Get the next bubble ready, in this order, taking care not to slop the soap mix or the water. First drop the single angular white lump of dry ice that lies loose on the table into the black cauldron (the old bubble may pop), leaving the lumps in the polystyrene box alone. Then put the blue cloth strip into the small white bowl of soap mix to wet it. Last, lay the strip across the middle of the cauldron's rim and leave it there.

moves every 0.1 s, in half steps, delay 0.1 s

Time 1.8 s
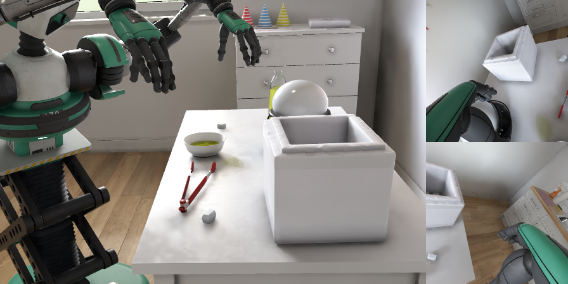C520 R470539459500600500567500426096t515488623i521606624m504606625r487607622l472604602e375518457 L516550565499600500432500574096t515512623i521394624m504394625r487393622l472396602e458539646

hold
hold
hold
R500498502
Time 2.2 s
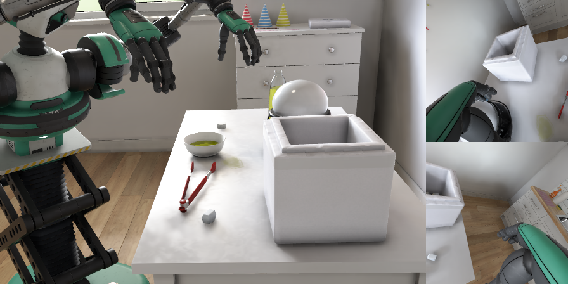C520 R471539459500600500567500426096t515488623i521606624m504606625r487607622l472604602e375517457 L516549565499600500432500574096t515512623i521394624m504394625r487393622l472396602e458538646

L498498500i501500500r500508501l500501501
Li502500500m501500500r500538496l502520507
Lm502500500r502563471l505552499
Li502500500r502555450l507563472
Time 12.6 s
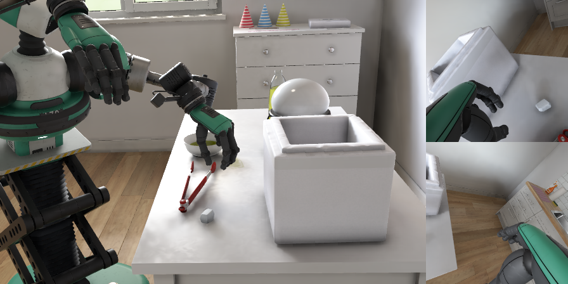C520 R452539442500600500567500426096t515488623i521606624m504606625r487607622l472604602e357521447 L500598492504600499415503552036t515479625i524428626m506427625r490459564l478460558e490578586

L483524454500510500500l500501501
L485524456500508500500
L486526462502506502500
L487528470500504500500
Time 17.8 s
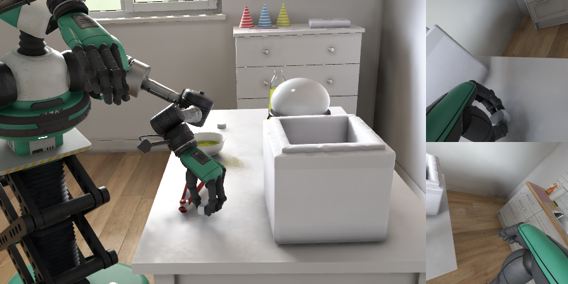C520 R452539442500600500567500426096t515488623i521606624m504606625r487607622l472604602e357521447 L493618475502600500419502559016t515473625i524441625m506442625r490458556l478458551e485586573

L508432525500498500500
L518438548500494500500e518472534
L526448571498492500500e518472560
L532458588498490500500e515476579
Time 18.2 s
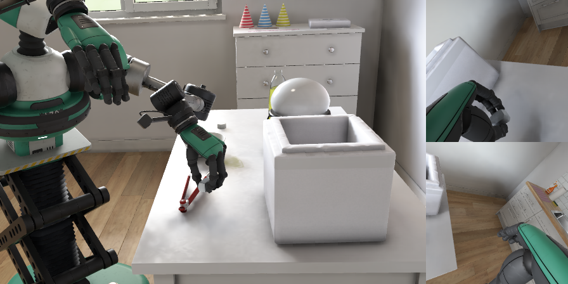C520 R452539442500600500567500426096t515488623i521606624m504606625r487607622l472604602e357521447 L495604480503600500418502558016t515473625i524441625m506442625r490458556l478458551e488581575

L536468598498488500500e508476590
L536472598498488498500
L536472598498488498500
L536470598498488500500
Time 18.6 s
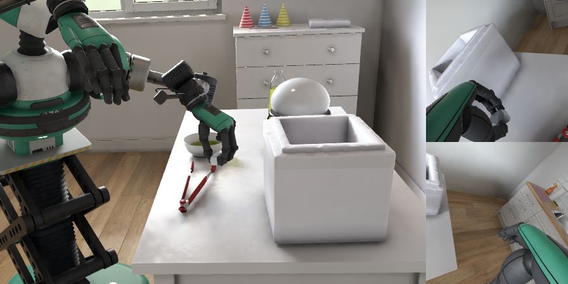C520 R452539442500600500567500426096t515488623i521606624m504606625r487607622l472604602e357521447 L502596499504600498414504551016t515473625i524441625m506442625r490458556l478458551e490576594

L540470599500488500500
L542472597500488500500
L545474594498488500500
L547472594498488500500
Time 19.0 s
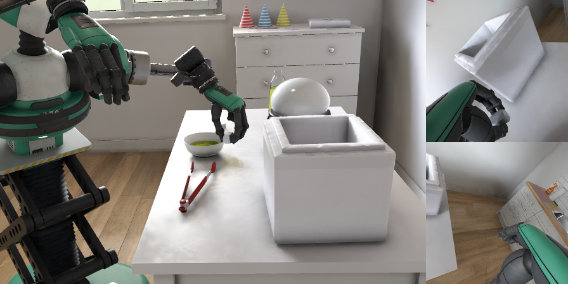C520 R452539442500600500567500426096t515488623i521606624m504606625r487607622l472604602e357521447 L509591517504600497410505544016t515473625i524441625m506442625r490458556l478458551e486565615

L553472591498488498500
L557474588498488498500
L562478585498488498500t499487497r500499500e445426551
L568478582498488500500e453450538
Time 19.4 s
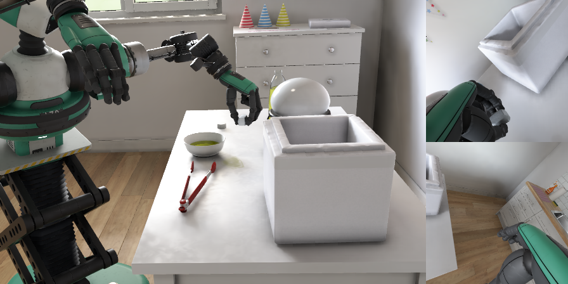C520 R452539442500600500567500426096t515488623i521606624m504606625r487607622l472604602e357521447 L521585539505600496407506535016t515473625i524441625m506442625r490458556l478458551e476546633

L574480579498488500500e464470528
L577482575498488498500
L580484568498488498500
L583486566498488498500
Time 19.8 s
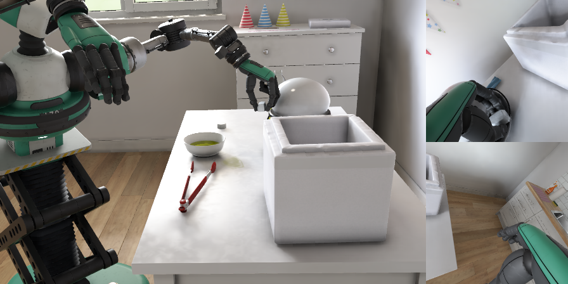C520 R452539442500600500567500426096t515488623i521606624m504606625r487607622l472604602e357521447 L537581555506600494404507527016t514473625i524441625m506442625r490457556l478458551e468538639

L585488563498488498500
L585490561500488498500
L575498553500488498500
L562510545500490498500
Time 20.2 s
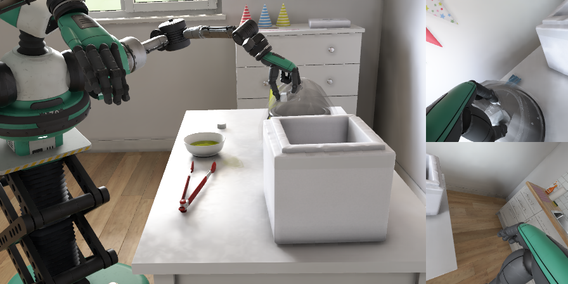C520 R452539442500600500567500426096t515488623i521606624m504606625r487607622l472604602e357521447 L555579569507600493402508518016t514473625i524441625m506442625r490457556l478458551e469539638

L539528528
L519542515500498498500
L507546505t501487497i499505499
L502538502
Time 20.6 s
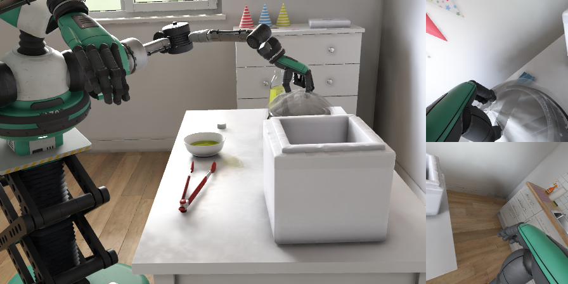C520 R452539442500600500567500426096t515488623i521606624m504606625r487607622l472604602e357521447 L564584575507599493401508514016t514473625i524441625m506442625r490457556l478458551e471541637

L500522500
L498508500
hold
hold
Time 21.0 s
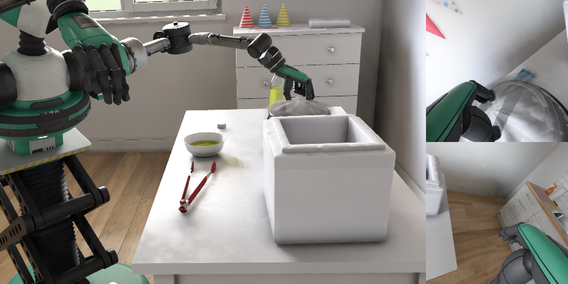C520 R452539442500600500567500426096t515488623i521606624m504606625r487607622l472604602e357521447 L565590575508599493401509513016t514473625i523441625m506442625r490457556l478458551e471541637

hold
hold
Lt501493499i500503499m500503499
Lt500501500i500501500m500501500
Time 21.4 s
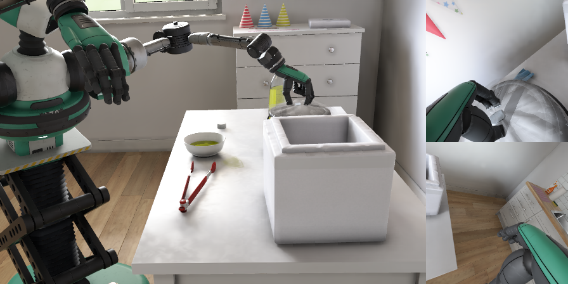C520 R452539442500600500567500426096t515488623i521606624m504606625r487607622l472604602e357521447 L565590575508599493401509513016t514473625i523441625m506442625r490457556l478458551e471541637

L500498500i500499500m500499500
Lt500501500i500498500m500498500
L500498500t500501500i500497500m500497500
Lt500502500i500497500m500497500
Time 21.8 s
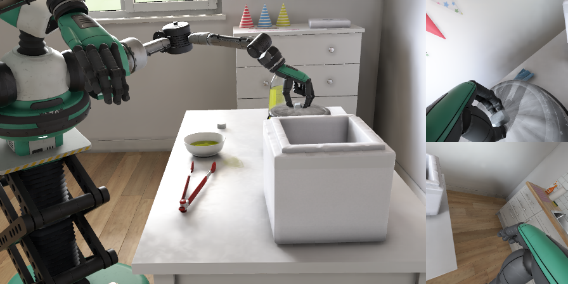C520 R452539442500600500567500426096t515488623i521606624m504606625r487607622l472604602e357521447 L565589575508599493401509513020t514475625i524440625m506440626r490457556l478458551e471541637

Lt500507499i500490500m500489499r500501502l501502502
Lt501509499i500486500m500486499r500502506l501502503
Lt501506500r500501505l501502506
Lt501501500r500501503
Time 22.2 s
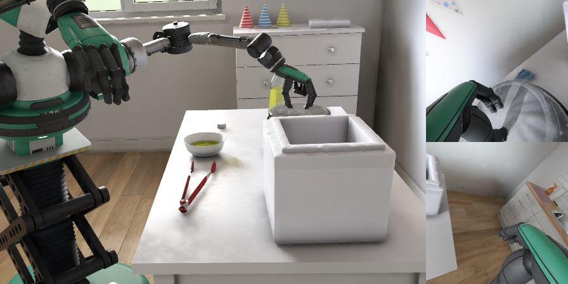C520 R452539442500600500567500426096t515488623i521606624m504606625r487607622l472604602e357521447 L565589575508599493401509513035t514481624i524431625m506430625r490458558l479460553e471541637

Lr500500502l500501503
Lr500500502l500500502
Lr500500502l500500502
Lr500500502
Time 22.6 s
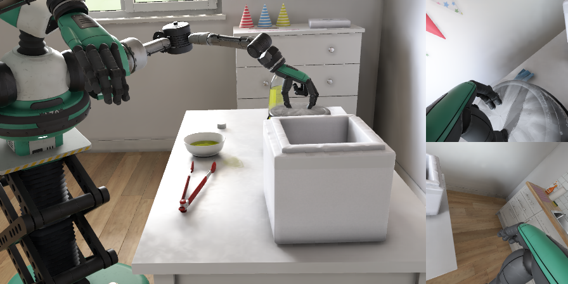C520 R452539442500600500567500426096t515488623i521606624m504606625r487607622l472604602e357521447 L565589575508599493401509513042t515482624i524425625m506424625r490459562l479461557e471541637

Lr500500502
hold
Ll501500501
Lr500501501
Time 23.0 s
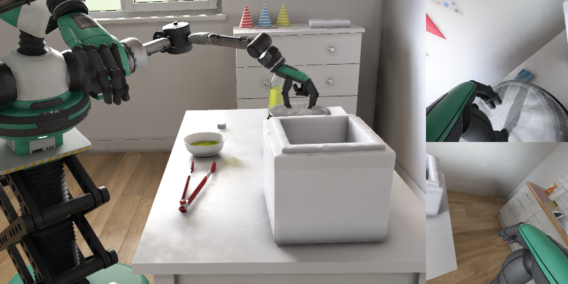C520 R452539442500600500567500426096t515488623i521606624m504606625r487607622l472604602e357521447 L565589575508599493401509513042t515482624i524425625m506424625r490459565l478461559e471541637

hold
hold
L500482500t500506500i500494500m500494500
L500464502t500511500i500489500m500489500
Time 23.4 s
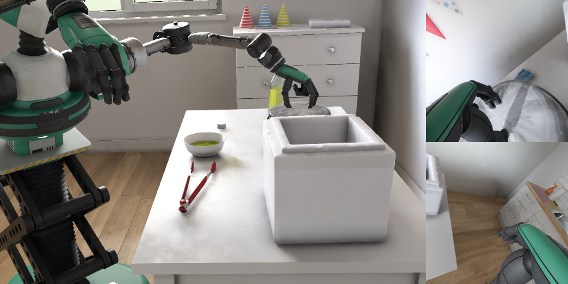C520 R452539442500600500567500426096t515488623i521606624m504606625r487607622l472604602e357521447 L565589575508599493401509513042t515482624i524425625m506424625r490460566l479461560e471541637

L505452505500498500500
L514450512498496500500
L534464525498494498500
L555482542497492496500
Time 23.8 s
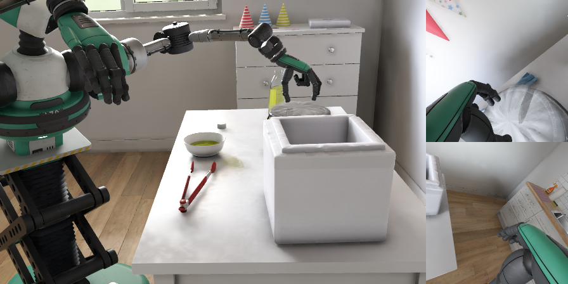C520 R452539442500600500567500426096t515488623i521606624m504606625r487607622l472604602e357521447 L566581577508599492401509512063t515492624i524414625m506414625r490460566l479461560e471542636

L570502556495488497500
L575516563495486495500
L574526567495486495500
L572530568497486494500
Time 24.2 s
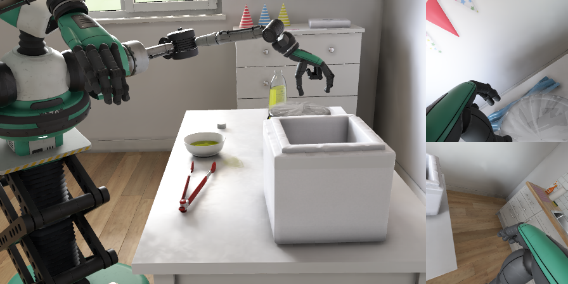C520 R452539442500600500567500426096t515488623i521606624m504606625r487607622l472604602e357521447 L580580587511599490401511504064t515493624i524414625m506414625r490460566l479461560e476547633

L572534568497486492500
L570538568495486493500
L565544565497488492500
L556550556497490494500
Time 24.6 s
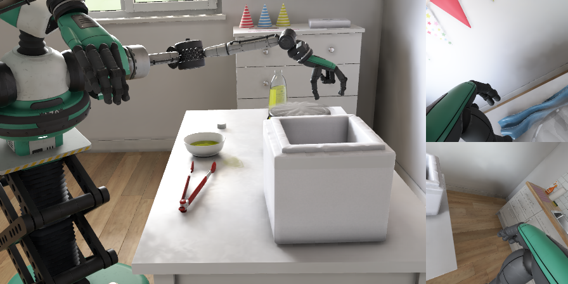C520 R452539442500600500567500426096t515488623i521606624m504606625r487607622l472604602e357521447 L595587601516598488401515494064t515493624i524414625m506414625r490460566l479461560e482556625

L538558536499492496500
L519560519
L508552509
L503540504
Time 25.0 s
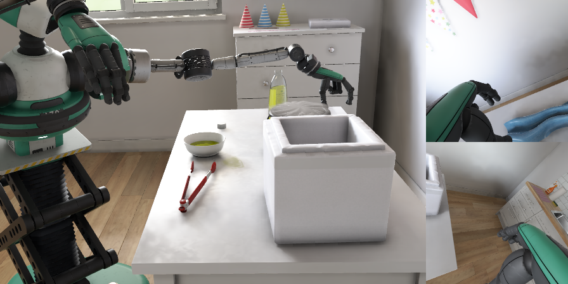C520 R452539442500600500567500426096t515488623i521606624m504606625r487607622l472604602e357521447 L604599609518597487402517489064t515493624i524414625m506414625r490460566l479461560e487562615

L500522500
hold
L500498500
hold
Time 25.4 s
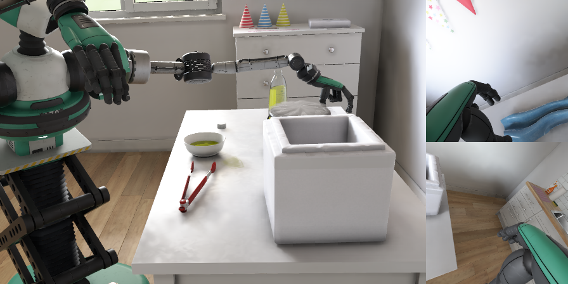C520 R452539442500600500567500426096t515488623i521606624m504606625r487607622l472604602e357521447 L604604610519597487402517488064t515493624i524414625m506414625r490460566l479461560e487564615

L500502500500498500500
L500514500498496500500
L500528502496494501500
L502540502496494501500
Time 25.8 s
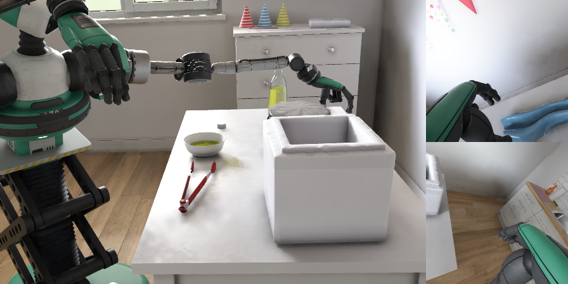C520 R452539442500600500567500426096t515488623i521606624m504606625r487607622l472604602e357521447 L604605610519597487402517487064t515493624i524414625m506414625r490460566l479461560e487564614

L502542502498494500500
L500538500498494500500
L498530502
L500528500
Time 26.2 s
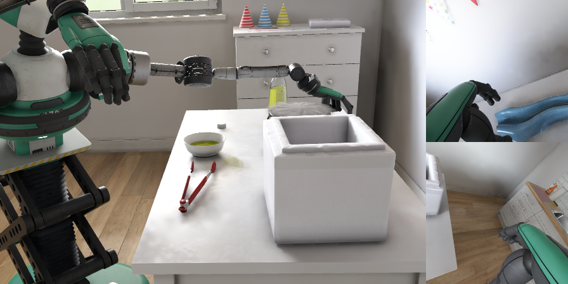C520 R452539442500600500567500426096t515488623i521606624m504606625r487607622l472604602e357521447 L605613610519597486403517483064t515493624i524414625m506414625r490460566l479461560e487567612

L500528498
L500526500
L500524500
L500514500
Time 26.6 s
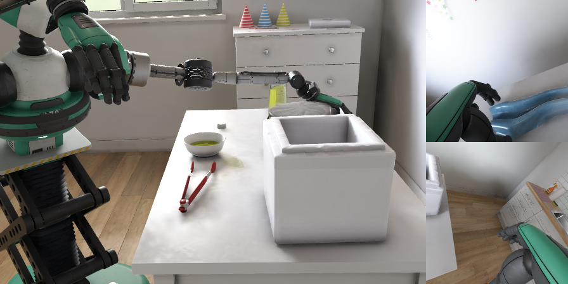C520 R452539442500600500567500426096t515488623i521606624m504606625r487607622l472604602e357521447 L605619610519597486403516482064t515493624i524414625m506414625r490460566l479461560e488569610

hold
hold
Lt500496500i500503500m500503500
Lt500494500i500505500m500505500
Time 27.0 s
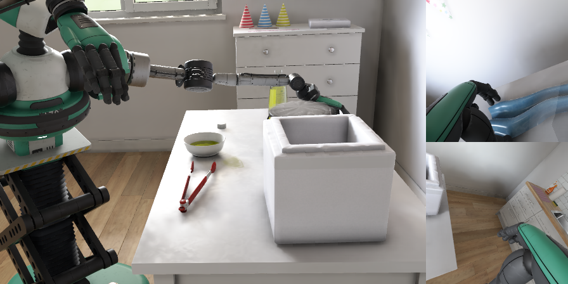C520 R452539442500600500567500426096t515488623i521606624m504606625r487607622l472604602e357521447 L605621610519597486403516481063t515492624i524414625m506414625r490460566l479461560e488569608

L500506500
Lt500495500i500505500m500505500
Lt500495500i500505500m500505500
Li500505500
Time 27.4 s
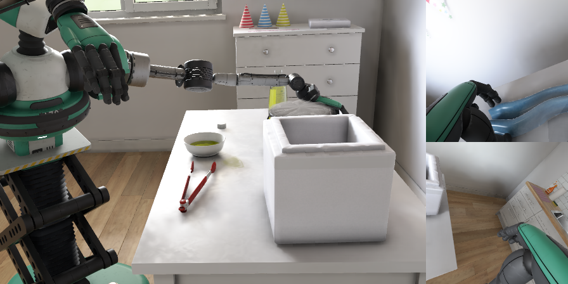C520 R452539442500600500567500426096t515488623i521606624m504606625r487607622l472604602e357521447 L604621610519597486403516481055t515489624i524419625m506419625r490460566l479461560e488569609

Lt500495500i500505500m500504500
L502504500i500505500m500504500
Lt500495500i500505500m500504500
Lt499495500i500505500m501504500
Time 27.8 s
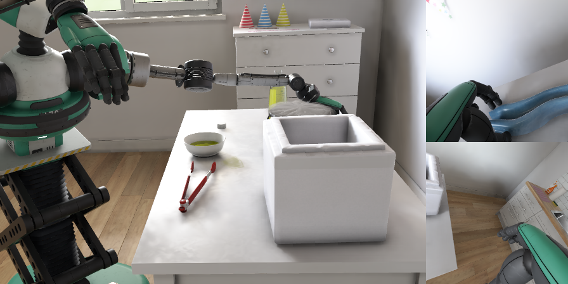C520 R452539442500600500567500426096t515488623i521606624m504606625r487607622l472604602e357521447 L604621610519597486403516481048t516487624i524424625m506423625r490460566l479461560e488569608

Li500505500m501504500
Lt500495500i500505500m500504500
Lt500495500i500505500m500504500
Lt500495500i500505500m500504500
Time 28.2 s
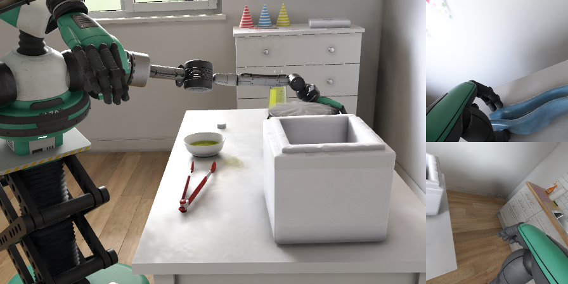C520 R452539442500600500567500426096t515488623i521606624m504606625r487607622l472604602e357521447 L605621610519597486403516481037t515483624i524431625m507429625r490460566l479461560e488569608

Lt500495500i500505500m500504500
Lt500495500i500505500m500504500
Lt500495500i500505500m500504500
Lt499495500i500506500m500504500
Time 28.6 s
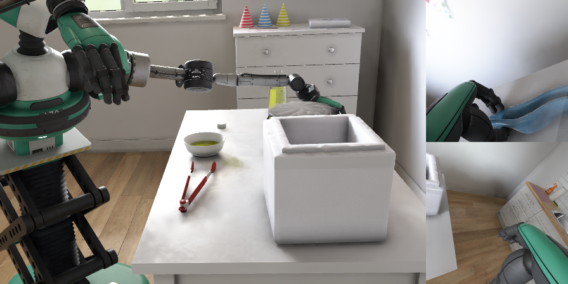C520 R452539442500600500567500426096t515488623i521606624m504606625r487607622l472604602e357521447 L605622610519597486403516482027t516478625i524437626m506434625r490460566l479461560e488569608

Lt499495500i500506500m500504500
Lt499494500i500506500m500505500
Lt500494500i500506500m500505500
Lt500494500i500506500m500505500
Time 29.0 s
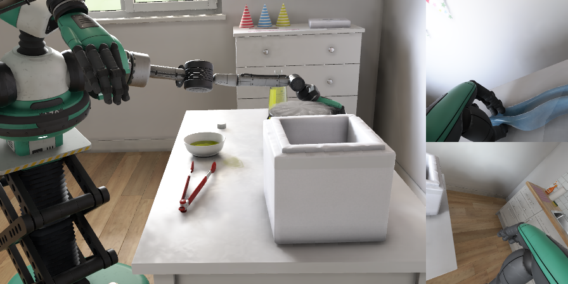C520 R452539442500600500567500426096t515488623i521606624m504606625r487607622l472604602e357521447 L605622610519597486403516482017t515473625i524443626m506438625r490460566l479461560e488570608

Lt500494500i500506499m500505500
Lt500494500i500506498m500505500
Lt500494500m500505500
Lt500494500m500505500
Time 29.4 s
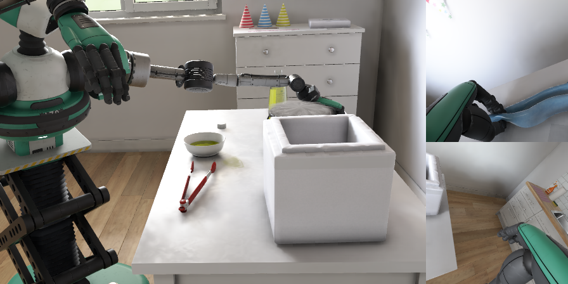C520 R452539442500600500567500426096t515488623i521606624m504606625r487607622l472604602e357521447 L605622610519597486403517482002t515465625i524451625m506444625r490460566l479461560e488570608

Lt500493500m500505500
Lt500492500m500505500
Lt501492499m500505500
Li499499500m500503498
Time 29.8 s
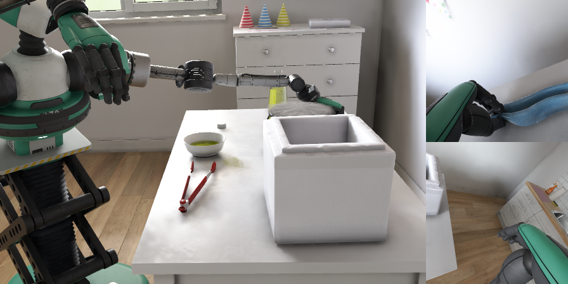C520 R452539442500600500567500426096t515488623i521606624m504606625r487607622l472604602e357521447 L605622610519597486403517482000t514461626i525451625m507449626r490460566l479461560e488570608

Lt502478492i496508497m498512494r500500499l500500498
Lt504463483i494515493m497518489r500500497l500500497
Lt506454475i492521490m497524486
Lr500500497l501500497
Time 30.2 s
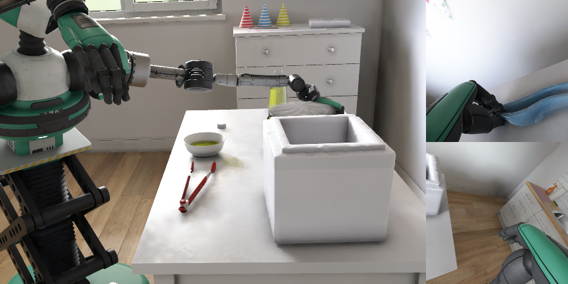C520 R452539442500600500567500426096t515488623i521606624m504606625r487607622l472604602e357521447 L605622610519597486403517482000t514460626i524450625m506449627r490460565l479461559e488570608

Lr500500497
L500500500l501499498
Lt507455475r500500497l500500498
Lm497523485l500500498
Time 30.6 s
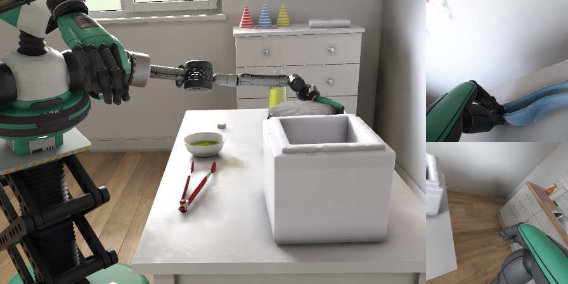C520 R452539442500600500567500426096t515488623i521606624m504606625r487607622l472604602e357521447 L605622610519597486403517482000t514458625i525452625m506450627r490460561l479461556e488570608

L498502500r500499497l500500498
Ll500499498
Lr500499498
L500502500r500499498l500499499
